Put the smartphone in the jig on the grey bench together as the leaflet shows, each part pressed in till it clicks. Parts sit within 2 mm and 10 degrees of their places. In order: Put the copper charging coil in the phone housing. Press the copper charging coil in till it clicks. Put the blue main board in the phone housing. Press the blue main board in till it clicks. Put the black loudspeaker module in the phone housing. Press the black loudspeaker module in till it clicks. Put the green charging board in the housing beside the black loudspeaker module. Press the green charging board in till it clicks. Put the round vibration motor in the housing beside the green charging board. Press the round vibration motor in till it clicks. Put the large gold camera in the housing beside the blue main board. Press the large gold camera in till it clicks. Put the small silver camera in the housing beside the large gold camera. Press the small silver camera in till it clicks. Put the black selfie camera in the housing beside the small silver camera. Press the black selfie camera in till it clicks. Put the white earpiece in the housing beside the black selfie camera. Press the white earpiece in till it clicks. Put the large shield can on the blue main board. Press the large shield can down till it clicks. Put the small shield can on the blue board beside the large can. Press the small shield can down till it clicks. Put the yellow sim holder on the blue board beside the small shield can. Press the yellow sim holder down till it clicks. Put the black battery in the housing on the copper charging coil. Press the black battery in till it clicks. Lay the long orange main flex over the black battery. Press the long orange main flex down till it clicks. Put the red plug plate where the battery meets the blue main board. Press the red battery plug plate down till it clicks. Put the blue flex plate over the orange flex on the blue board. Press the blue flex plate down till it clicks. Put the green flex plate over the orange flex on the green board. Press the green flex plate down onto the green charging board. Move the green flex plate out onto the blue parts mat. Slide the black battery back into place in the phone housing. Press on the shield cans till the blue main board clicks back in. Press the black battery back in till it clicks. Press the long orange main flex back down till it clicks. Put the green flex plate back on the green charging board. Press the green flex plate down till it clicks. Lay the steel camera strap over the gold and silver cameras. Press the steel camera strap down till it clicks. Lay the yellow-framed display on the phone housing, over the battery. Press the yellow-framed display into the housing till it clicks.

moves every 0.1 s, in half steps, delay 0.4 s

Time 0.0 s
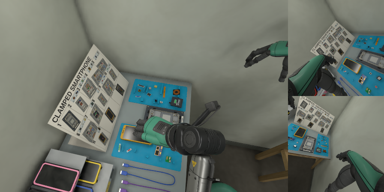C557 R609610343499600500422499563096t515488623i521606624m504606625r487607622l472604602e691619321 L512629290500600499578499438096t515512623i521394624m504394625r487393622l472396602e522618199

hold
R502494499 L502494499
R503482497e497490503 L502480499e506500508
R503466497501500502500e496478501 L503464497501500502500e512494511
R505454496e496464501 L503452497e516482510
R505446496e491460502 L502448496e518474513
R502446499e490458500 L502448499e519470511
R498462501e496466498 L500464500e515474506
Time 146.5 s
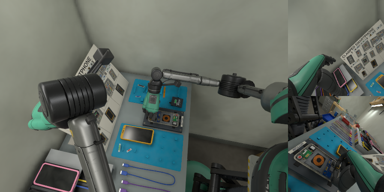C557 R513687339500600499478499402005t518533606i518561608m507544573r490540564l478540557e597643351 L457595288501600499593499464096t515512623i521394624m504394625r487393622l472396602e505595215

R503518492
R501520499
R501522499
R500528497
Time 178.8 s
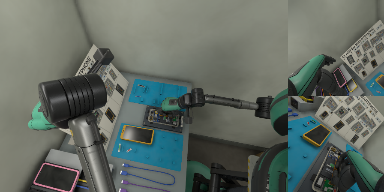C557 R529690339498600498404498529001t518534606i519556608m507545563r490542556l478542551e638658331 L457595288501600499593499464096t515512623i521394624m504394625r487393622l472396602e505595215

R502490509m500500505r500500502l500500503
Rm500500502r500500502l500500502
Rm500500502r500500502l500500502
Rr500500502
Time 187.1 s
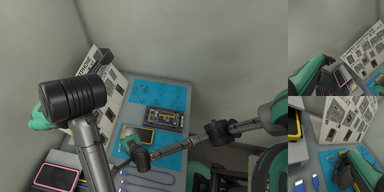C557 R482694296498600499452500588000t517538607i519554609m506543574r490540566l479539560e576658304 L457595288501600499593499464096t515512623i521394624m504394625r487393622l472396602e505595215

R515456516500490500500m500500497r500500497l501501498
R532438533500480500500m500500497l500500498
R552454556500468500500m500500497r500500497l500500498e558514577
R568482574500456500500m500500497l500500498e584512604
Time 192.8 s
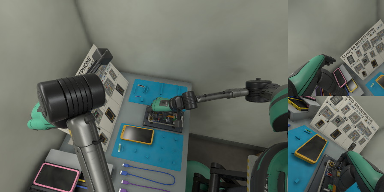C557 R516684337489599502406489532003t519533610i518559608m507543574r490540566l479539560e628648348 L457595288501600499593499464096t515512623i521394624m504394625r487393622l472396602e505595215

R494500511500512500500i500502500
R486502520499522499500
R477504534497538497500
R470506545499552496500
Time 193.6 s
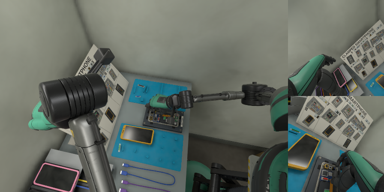C557 R513684342491600502414491551004t518533606i518561608m507543574r490540566l479539560e623651345 L458595288501600499593499464096t515512623i521394624m504394625r487393622l472396602e505595215

R468498552497558497500
R466500552499560499500
R466502552499560499500
R467504550496558498500e415472485
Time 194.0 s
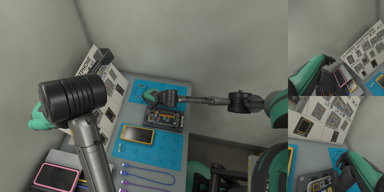C557 R505685353495600503443495582004t518533606i518561608m507543574r490540566l479539560e608657338 L457595288501600499593499464096t515512623i521394624m504394625r487393622l472396602e505595215

R469512546497552500500
R475518541500544500500
R484518527500530500500
R491510514500516500500
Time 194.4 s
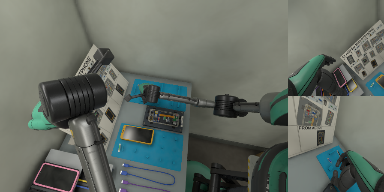C557 R498685364498600501483498599004t518533606i518561608m507543574r490540566l479539560e591656333 L457595288501600499593499464096t515512623i521394624m504394625r487393622l472396602e505595215

R497504505500508500500
R501502501
hold
hold
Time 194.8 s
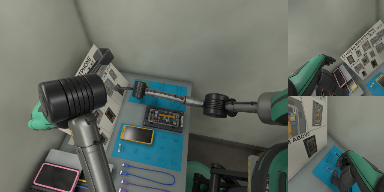C557 R493688371498600500511500599004t518533606i518561608m507543574r490540566l479539560e577650330 L457595288501600499593499464096t515512623i521394624m504394625r487393622l472396602e505595215

hold
R494516500500498500500
R492530499
R494530500499498501500
R497520500t500503500i500497500
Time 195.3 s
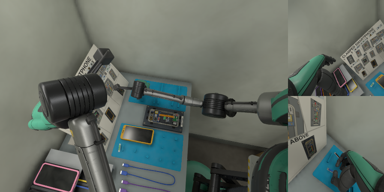C557 R493689371499600500513500599004t518533606i518561608m507543574r490540566l479539560e575649330 L457595288501600499593499464096t515512623i521394624m504394625r487393622l472396602e505595215

Rt500505500i500495500
Ri501495500
Ri501495500
Ri501495499
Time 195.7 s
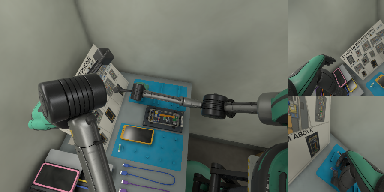C557 R492694371498600499512501599004t518533606i518561608m507543574r490540566l479539560e575649329 L457595288501600499593499464096t515512623i521394624m504394625r487393622l472396602e505595215

Rt500501500i500496499
Rt500497500i500499500
Rt500500499i500498499m500500499r500500499l500500499
Rt501502498i501497498m500500497r500500497l500500497
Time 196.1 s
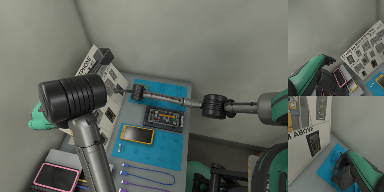C557 R492695371498600499511501599000t518538606i519555608m507543574r490540566l479539560e575649329 L457595288501600499593499464096t515512623i521394624m504394625r487393622l472396602e505595215

R500494500t501504498i501496497l501500497
R501484499500498500500t500503499m500500497r500500497
R509466492500488500500i500496498m500500497r500500497l501501497
R517454483500476500500m500500497
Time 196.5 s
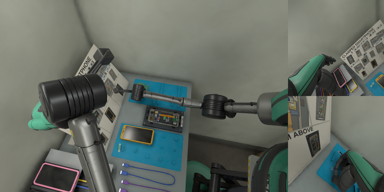C557 R492695371498600499512501599000t518537606i519553608m507543573r490540565l479539559e575649329 L457595288501600499593499464096t515512623i521394624m504394625r487393622l472396602e505595215

R529456469500460500500m500500497r500500497l500500498
R538468461500446500500t500504498m500500497r500501497l500501498
R542484457500440500500e590524530
R541496456500438500500m500501498
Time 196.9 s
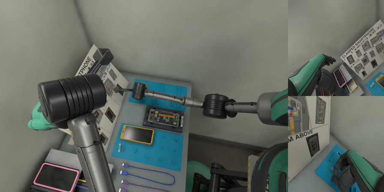C557 R493690370498600499506501600000t518537606i519552608m507543569r490540561l479540555e576650329 L457595288501600499593499464096t515512623i521394624m504394625r487393622l472396602e505595215

R540502454500438500500
R540500454500440500500r500501499l500500499
R540500454500440500500
R541500456499440499500
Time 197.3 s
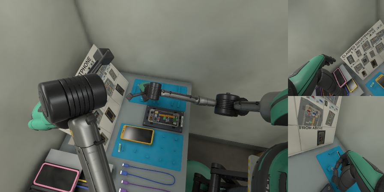C557 R501684362498600500468500595000t518537606i519552608m507544566r490541558l479541553e592655334 L457595288501600499593499464096t515512623i521394624m504394625r487393622l472396602e505595215

R541502456499440499500
R540504454499440501500e570470534
R536508460499446501500e560466532
R530512468497454500500
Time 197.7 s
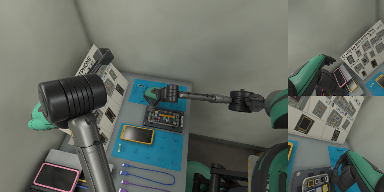C557 R509684353498600500430499571000t518537606i519552608m507544565r490542557l478541552e610656339 L457595288501600499593499464096t515512623i521394624m504394625r487393622l472396602e505595215

R518510478499468499500
R511508488500482500500
hold
R501502499
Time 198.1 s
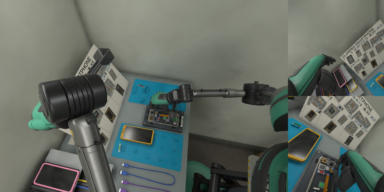C557 R518686344498600499407498537000t518537606i519552608m507544565r490542557l478541552e625651346 L457595288501600499593499464096t515512623i521394624m504394625r487393622l472396602e505595215

hold
hold
hold
R500504500500498500500
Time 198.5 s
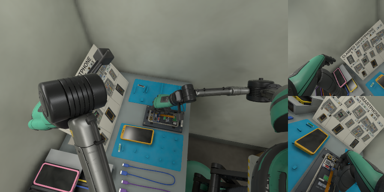C557 R520687341498600499404498526000t518537606i519552608m507544565r490542557l478541552e629648348 L457595288501600499593499464096t515512623i521394624m504394625r487393622l472396602e505595215

R500510500
R500512500500498500500
R500508500t500503499i500497499
R500504500t500501500i500499500
Rt500499500i500501500
Rt500498500i500502500
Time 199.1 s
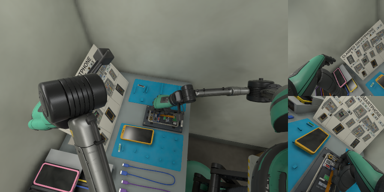C557 R520689341498600499403499525000t518537606i519552608m507544565r490542557l478541552e629648348 L457595288501600499593499464096t515512623i521394624m504394625r487393622l472396602e505595215

Rt500497500i500503500
Rt500497500i499505500m500500502r500499502l500500501
Rt500499500i499505500m500499505r500499504l500499504
Rt500501500m500499507l500499503
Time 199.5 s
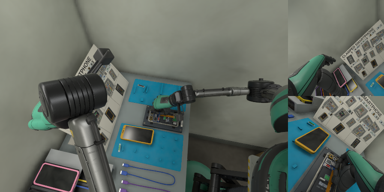C557 R520689341498600499403498525000t517536606i519552608m507544565r490542557l478541552e629648348 L457595288501600499593499464096t515512623i521394624m504394625r487393622l472396602e505595215

Rm500499504l501498503
R500492500m499499503r500500502l501499503
R501486501m499500502r500500502l501499503
R502484509r500500502
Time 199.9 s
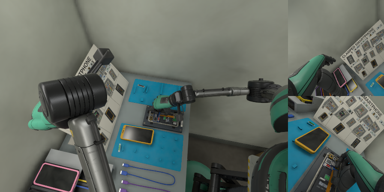C557 R520689341498600499403498525002t517534606i518558608m507544568r490541560l478540554e629648347 L457595288501600499593499464096t515512623i521394624m504394625r487393622l472396602e505595215

R503486513m500501502r500500502l500500502
R502490509r500500502
Rr500500502
hold
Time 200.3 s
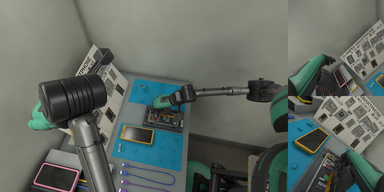C557 R520688342498600499403498525001t517535606i518559608m506543573r490541563l479539558e629648348 L457595288501600499593499464096t515512623i521394624m504394625r487393622l472396602e505595215

hold
R489504496502500511500
R479510492504500520500
R485516492503500516500
R495518497
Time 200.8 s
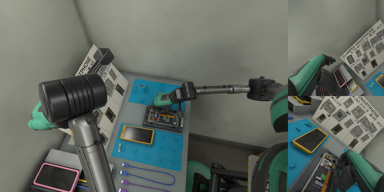C557 R520686343498600499403498525001t517535606i518559608m506543574r490541565l479539559e629647349 L457595288501600499593499464096t515512623i521394624m504394625r487393622l472396602e505595215

R500520500
R501524499t500500501
R501528499
R500532500
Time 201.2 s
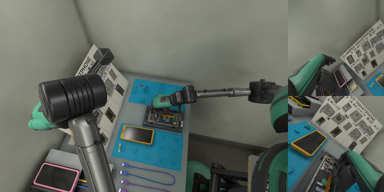C557 R517688342489599501404489525001t517535606i518559608m506543574r490541566l479539559e631649346 L457595288501600499593499464096t515512623i521394624m504394625r487393622l472396602e505595215

R499532501t501498505
R497526503t502497507
R497506503t502496508
R498484504t502495509
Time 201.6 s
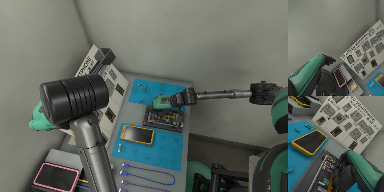C557 R517690342487599501404487525000t517537602i518559608m506543574r490541566l479539559e631649345 L458594288500600500593499464096t515512623i521394624m504394625r487393622l472396602e505595215

R498468507t502495507
R501460510t501496504
R504470507t500500499
Rt499502497
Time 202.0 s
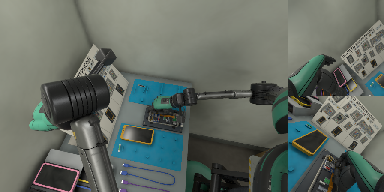C557 R517689342488599501404488525000t517538603i518559608m506543574r490541566l479539559e631649346 L458595288500600499593499464096t515512623i521394624m504394625r487393622l472396602e505595215

hold
Rt499501498
hold
hold
